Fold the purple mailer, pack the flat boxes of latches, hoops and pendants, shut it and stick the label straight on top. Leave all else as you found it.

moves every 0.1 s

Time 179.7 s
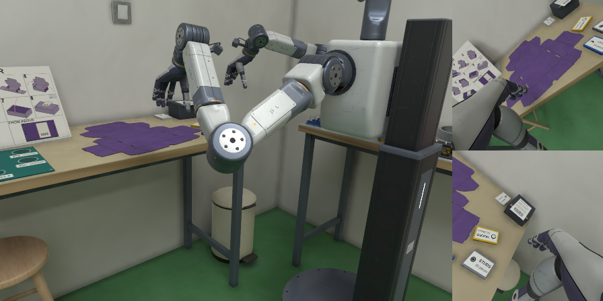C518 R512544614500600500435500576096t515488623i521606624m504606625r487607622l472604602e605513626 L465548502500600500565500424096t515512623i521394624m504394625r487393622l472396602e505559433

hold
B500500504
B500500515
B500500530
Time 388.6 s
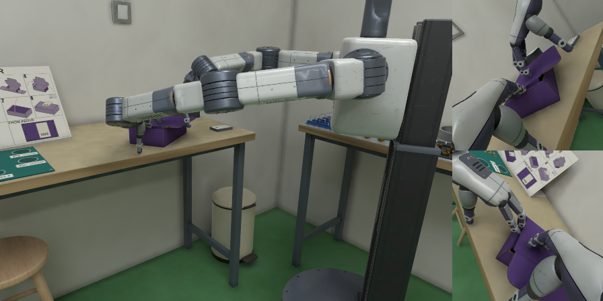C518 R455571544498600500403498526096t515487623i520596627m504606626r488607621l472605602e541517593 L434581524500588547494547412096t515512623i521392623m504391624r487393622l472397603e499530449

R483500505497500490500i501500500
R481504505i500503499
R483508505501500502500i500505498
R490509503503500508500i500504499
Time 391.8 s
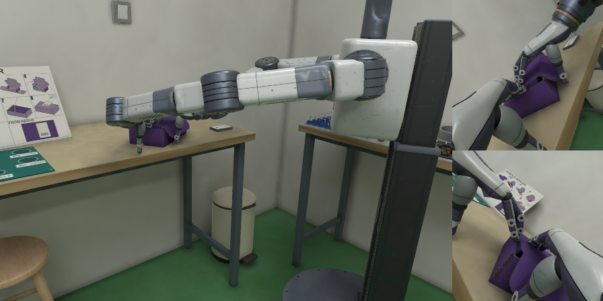C518 R446580546445583514420444521096t515486622i521604625m504606625r488607621l472605602e542529595 L434581524500589546494546412096t515512623i522392623m503391624r487393622l472397603e499531449

Rt501512503 Li501499499
hold
hold
R492499504i500499500 Lm501535500
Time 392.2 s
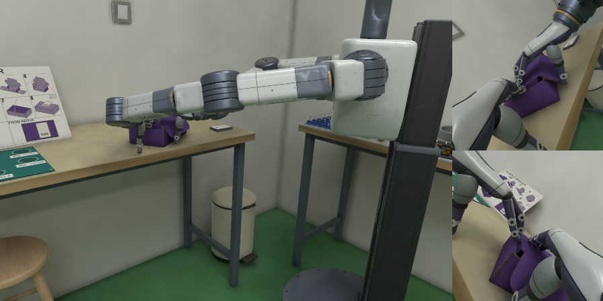C518 R446580546445582515420443521096t515489623i522606624m504607625r488607621l472605602e542529595 L434581524500588547494547412096t515512623i522391623m504391624r487393622l472397603e499531449

R490495504499500498500
R488493505499501497500t501510503
R489493506499503497500t501509502i500503499 Lm501535501
R489494506498505496500t500507502 Li500499499
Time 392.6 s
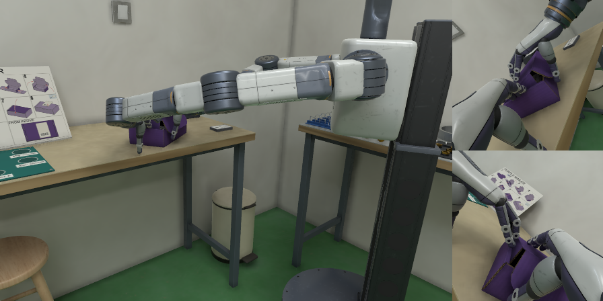C518 R444576547448584514419446523096t516493624i521603625m504606625r488607621l472605602e542527595 L434581524500589547495546412096t515512623i522392623m504391624r487393622l472397603e499531449

R489495507497507495500t500505501
R489495508497508494500t500503500e495491490 Li500500499
R490495508496509494500t499502500
R490495508495510494500t499501500
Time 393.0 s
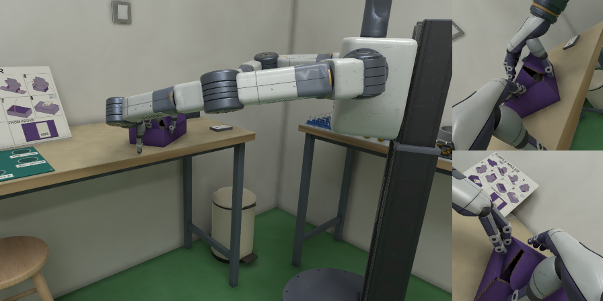C518 R442573549456589515419454536096t516491624i521605625m504606625r488607621l472605602e540524592 L434581524500589546495546412096t515512623i522392623m504391624r487393622l472397603e499530449

R490496509495510493500t499501500 Lm500534501
R491498507496506495500t499502500
hold
R494503504500501499500 Li500500499
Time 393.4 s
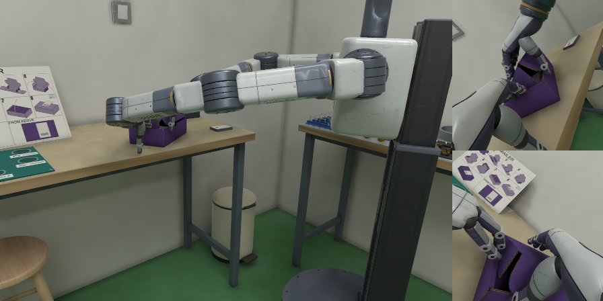C518 R441571551462592514419460543096t515489623i521605624m504606625r488607621l472605602e539523589 L434581524500589546495546412096t515512623i521392623m504391624r487393622l472397603e499530449

hold
Lm501533502
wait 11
Li499500500
hold
hold
Li500501500
Li500502500
hold
hold
Lm500533502
hold
hold
hold
hold
hold
hold
Lm501532502
hold
hold
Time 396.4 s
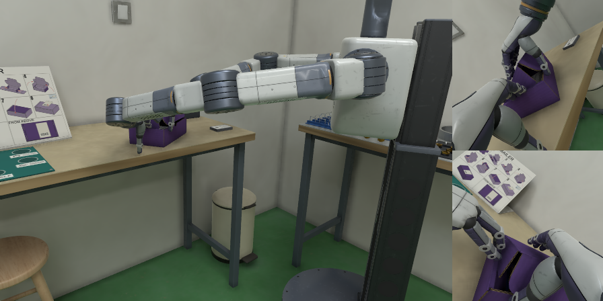C518 R441571551462592514419460543096t515489623i521605624m504606625r488607621l472605602e539523589 L434581524500589546495546412096t515512623i521392623m504390624r487393622l472397603e499530449

hold
Li500502500
hold
Lm501532503
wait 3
Li501502500
Lm501533502
hold
R494502505499503499500 Li500502500
R494500507497507498500
R495498508496510497500 Lm500533502
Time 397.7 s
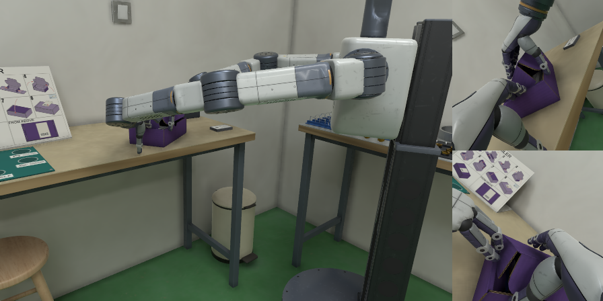C518 R441571551464592514421462548096t515489623i521605624m504606625r488607621l472605602e539523588 L434581524500589546495546412096t515512623i522392623m504390624r487393622l472397603e499530449

R495496509496512497500
R494497510496512497500
R494500510496512498500
R494502509496512499500 Li500502500
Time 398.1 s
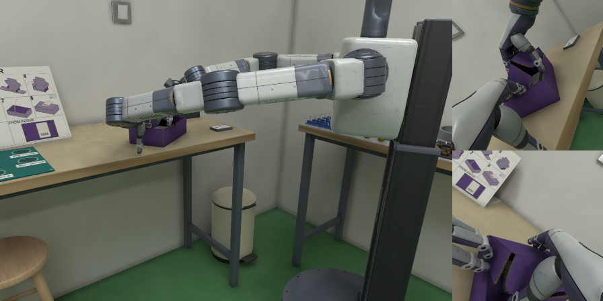C518 R441568554469594514429467563096t515491623i521605624m504606625r488607621l472605602e538522584 L434581524500589546495546412096t515512623i521392623m504390624r487393622l472397603e499530449

R494503508495512500500 Lm500534502
R494504508495511501500e499510493
R495506509495510501500e500511496
R497507509494508502500t502501500r498498501e501506502
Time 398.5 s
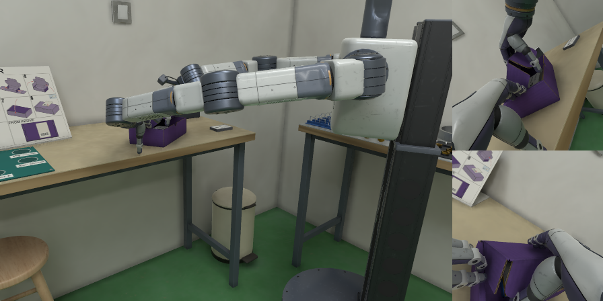C518 R441568555469594512439470574096t512490623i521605624m504606625r490609620l474606601e537525581 L434581524500588547495547412096t515512623i521392623m504390624r487393622l472397603e499531449

R499507510492507503500r497497502e502504508
R500508510491507502500t505502501r496496502l496498502e504504510
R501508509490506501500t506503501r496495502e503503511 Lm501534501
R501509507490506500500r496494502l496497502
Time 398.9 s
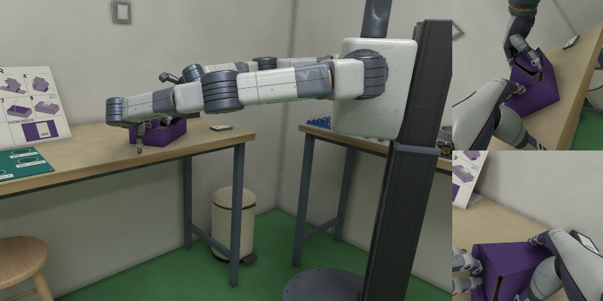C518 R442568557465594506445475580096t512488622i521605624m504606625r490609621l473605602e538526585 L434581524500588547495547412096t515512623i521392623m504390624r487393622l472397603e499531449

R501509507490506500500t507505502r495494502l496498501
R499508505491505499500t506503501r495495502l500501500
R498507504l501501499
Rl502500500
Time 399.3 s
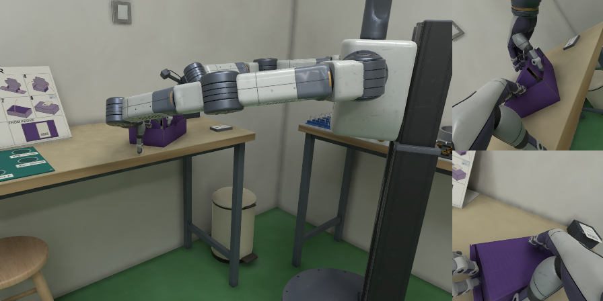C518 R443569558465594499449482584096t514488622i521605624m504606625r489608622l471604602e539527587 L434581524500588547495547412096t515512623i521392623m504391624r487393622l472397603e499531448

Rr494495501
Rt506503501l500501500
Lm501533502
Rr494494502
hold
Rt506504501 Li500501500
hold
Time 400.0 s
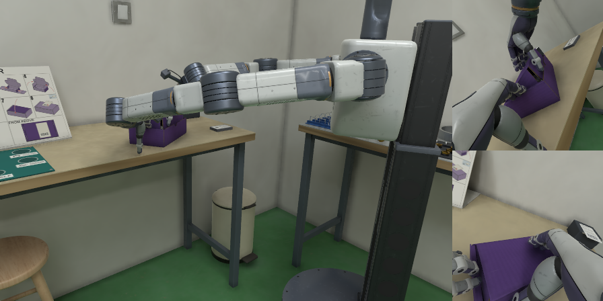C518 R443569557465594499448482584096t515488623i521605624m504606625r488608621l472604602e539527587 L434581524500588547495547412096t515512623i521392623m504391624r487393622l472397603e499531448

hold
R496506504498503499500
Rt506503501r495493502
Li500501500
hold
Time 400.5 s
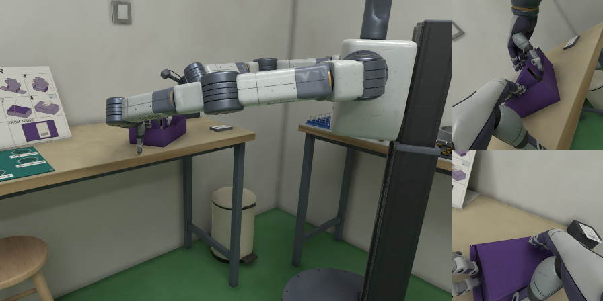C518 R443569558464593499449481584096t515488623i521605624m504606625r488607622l472604602e539527587 L434581524500588547495547412096t515512623i521392623m504391624r487393622l472397603e499531448

Rt507503501
Lm500533502
hold
Li500501500
Li500501500
Li500501500
Rr495494501 Li500501500
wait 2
Rt506505501
hold
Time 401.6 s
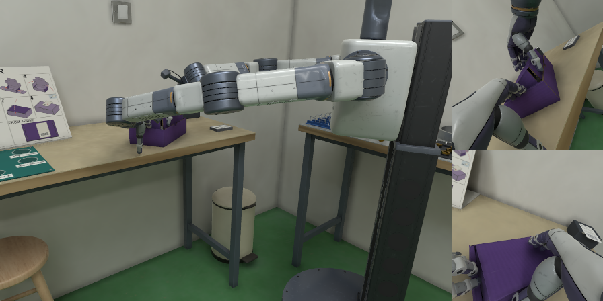C518 R443569558464593499449481584096t515487622i521605624m504606625r487607621l472604602e539527588 L434581524500588547495547412096t515512623i521392623m504391624r487393622l472397603e499531448

hold
Lm501532502
hold
Li501500500
Rt505503500
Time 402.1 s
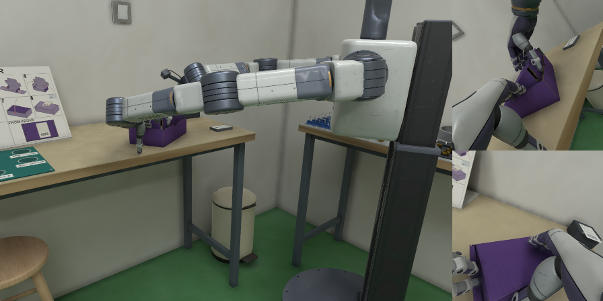C518 R443569558464593499449481584096t516489623i521605624m504606625r487607621l472604602e539527587 L434581524500589547495546412096t515512623i521392623m504391624r487393622l472397603e499531448

hold
hold
Rt505504501r496493502 Li500501500
Rt503504501
hold
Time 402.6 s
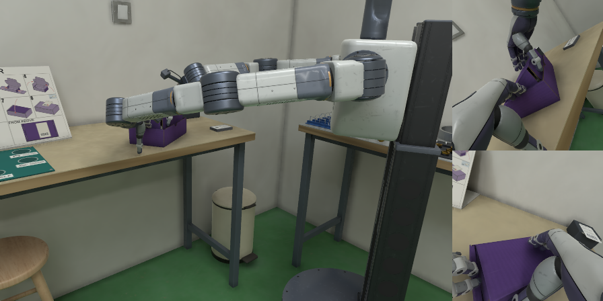C518 R443569558464593499449481584096t515488622i521605624m504606625r487607621l472604602e539527587 L434581524500589547495547412096t515512623i521392623m504391624r487393622l472397603e499531448

Li500501500
Rr496493503
Li500502500
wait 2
R499508503495502496500
R502509502491502493500r496494501
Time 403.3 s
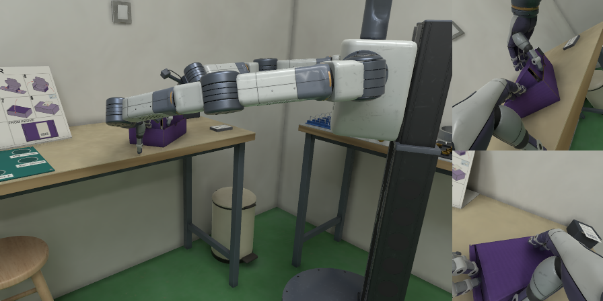C518 R444569558465594498449483584096t515489622i521605624m504606625r487607622l472604602e539527588 L434581524500588547495547412096t515512623i521392623m504391624r487393622l472397603e499531448

R503508502491502491500r496493501
R502506502492502490500
R501501500493501492500
R502496499496500493500t498498501r499498500
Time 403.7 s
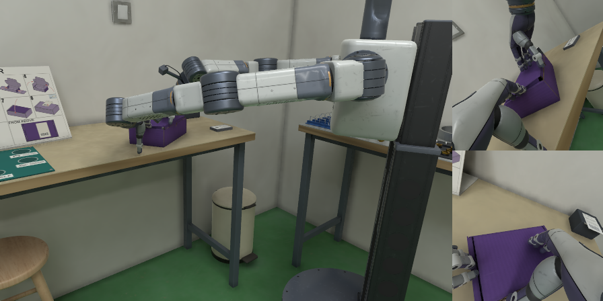C518 R447570557477597488449498586096t518492623i521605624m504606625r484602623l471604602e539527588 L434581524500588547495547412096t515512623i521392623m504391624r487393622l472397603e499531448

R505496498500495494500r500501500
R508497496504490494500t497496500r501505499
R511501496506486494500r502505499
R511504495507484494500 Lm501532503
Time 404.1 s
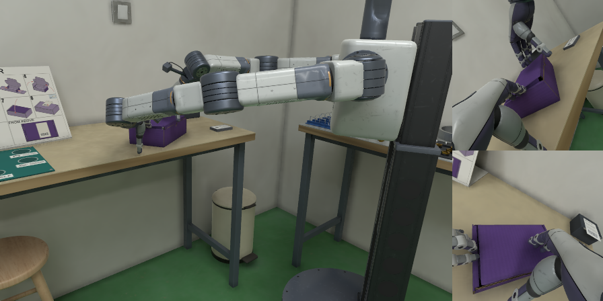C518 R452567556486599491438499579096t515488623i521605624m504606625r485605622l471604602e540525591 L434581524500588547495547412096t515512623i521392623m504391624r487393622l472397603e499531448

R511506495507484494500r502502499
R511506495507485494500e504493510
R510508496507486495500e503495508 Li500501500
R507509497505489495500
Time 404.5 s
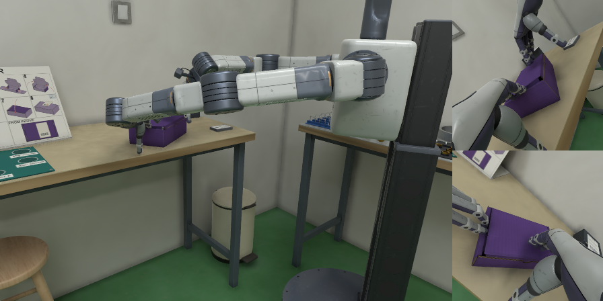C518 R459569554494600500422496562096t515487623i521605624m504606625r487607621l471604602e542524596 L434581524500588547495547412096t515512623i521392623m504390624r487393622l472397603e499531449

R503513498503493496500 Lm500533502
R499514499
R496514501
R496514502 L500525499
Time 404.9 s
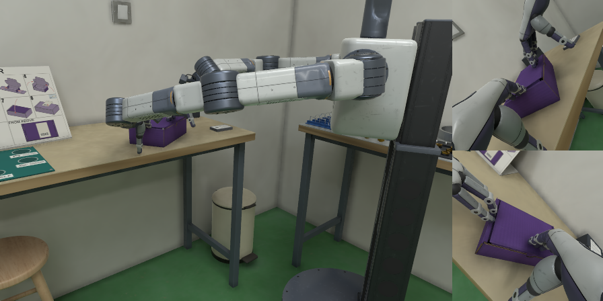C518 R461573553497600503418496557096t515488623i521605624m504606625r487607621l471604602e542525596 L434581524500588547495547412096t515512623i521392623m504390624r487393622l472397603e499531449

R496511502 L500518500
R496507501 L499509500m501533502
Rm500501500 L499502499
L499496498
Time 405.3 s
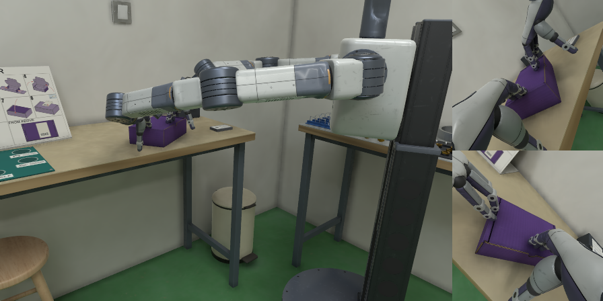C518 R460574553496600503418496557096t515488623i521605624m504605625r487607621l471604602e542526596 L434579525501590544495544410096t515512623i521396625m504395626r487393622l472397603e498528448

L499491496i500497499
R498505500499500499500m500503500 L498483499i500497499m500499500
Rm501504500 L493471504497500500500m499478500
Rm502504500 L491468507m499476499
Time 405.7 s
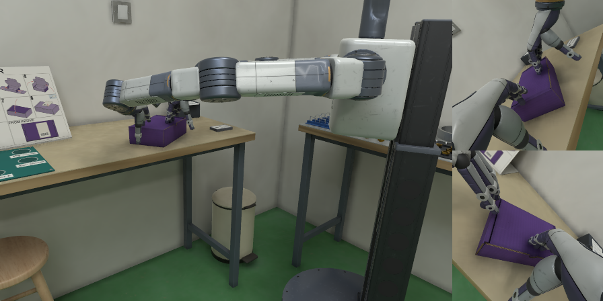C518 R460574553496600503418495557096t515487623i521605624m503605625r487607621l471604602e542526596 L433571524502592539495539408094t515512623i521395625m504410627r487393622l472397603e498522448

L493478506i500499500m500484498
R499505501
Rm501504500 L498502500m500497499
hold
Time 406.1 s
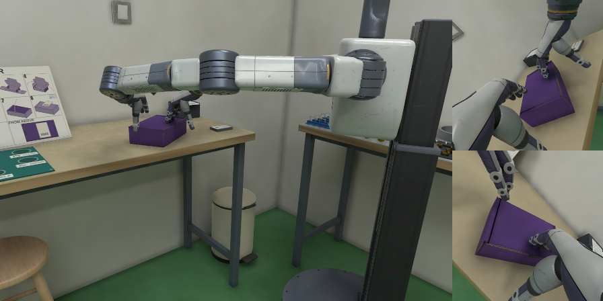C518 R460574553496600503418495557096t515487623i521605624m504606625r487607621l471604602e542526596 L431565525502593538495538408096t515512623i521395624m504395625r487393622l472397603e498519451

R499501502t500510502i500495501m500494501r500493500l501496502
R502485507501501500500t500516502i500488501m500487501r500487500l501491505
R506469513503502503500i500489500r500487500l501490505e505481513
R513472524507503508500i500493499m500489500r500487500l500490504 Le500498500
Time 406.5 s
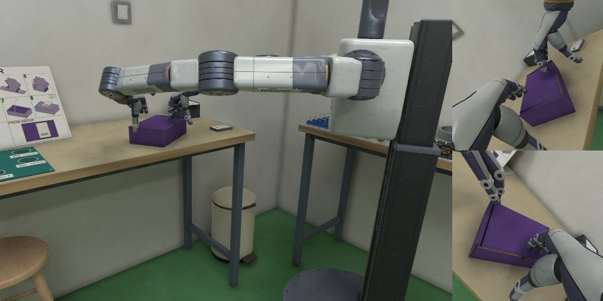C518 R461568556494600505419492558078t515501624i521593626m504595626r487595621l473595607e543522599 L431566526502593538495538408096t515512623i521394624m504394625r487393622l472397603e498520451

R520486534511505511500t500505500i500492499m500489499r500487500l500490502
R521495539512506512500t500500498i500489500m500489500r500487500l500488501
R520500542512506512500t500501498i500489500m500488500r500488500l500492499
R517500544513506512500t500508499i500488500m500488500r500488500l499495498
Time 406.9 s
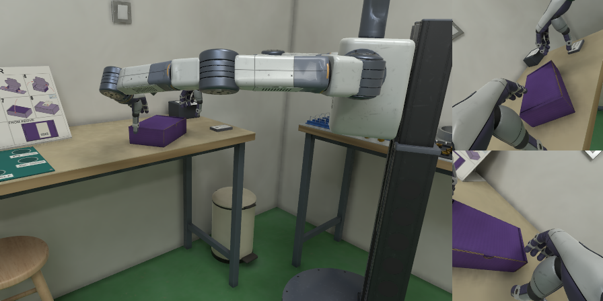C518 R468564573477595523427468561061t515505625i521581626m504581626r487578621l473579610e550520612 L431566526502593538495538408096t515512623i521394624m504394625r487393622l472397603e498519451

R515501547513506512500t500510500i500488500m500488500r500489500l499492499
R510502549512505511500t500511500i500489500m500493500r500495500l500495500
R505504552511505511500t500511500i500494500m500495500r500497500l500494500e520501521
R502506552510505510500t500511500i500497500m500496500l500496500
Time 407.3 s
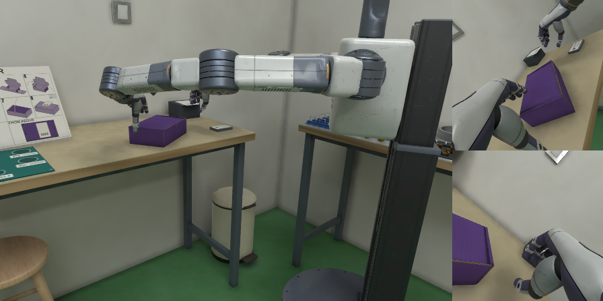C518 R472564595464584541440446559035t515518625i521568626m504570626r487569621l472573609e559521622 L431566525502593538495538408096t515512623i521394624m504394625r487393622l472397603e498519451

R501506552510505510500t500503499i500497499m500497499
R501506552510505510500t501512497i500492498m500495498e518506515
R502505552510505510500t500503500i500499500m500499500e514505511
R501506553510504510500t500510498i500497499m500498500e515507511
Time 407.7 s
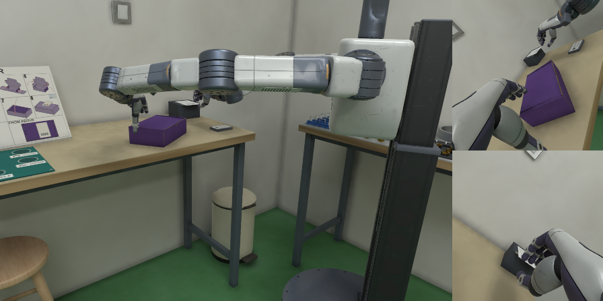C518 R472566619456570555454429553020t516529623i521562624m504565624r487568621l472570609e567523629 L431566525502593538495538408096t515512623i521394624m504394625r487393622l472397603e498519451

R499508550510504509500t499498501i500505501m500502501e512510508
R492516547507503507500i500504501e503514501
R486522540504502504500e497514496
R489515523
